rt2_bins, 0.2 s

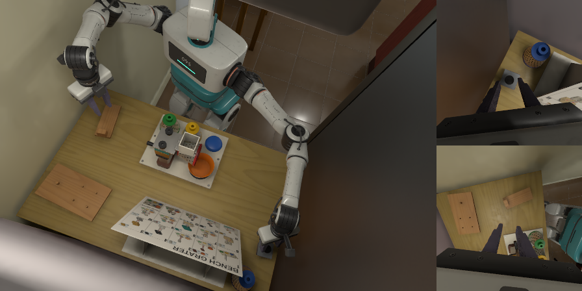R 519 -60 269, 0 0 -100, -100 -2 0, 38. L 456 706 112, 13 21 -97, 83 -55 -1, 49. Base. Camera 730 506 1171, -39 -17 -91, -64 76 13

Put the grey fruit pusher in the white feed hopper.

0 128 128 128 128 128 128 180 129 133 126 128 126 129 157 128 128 128
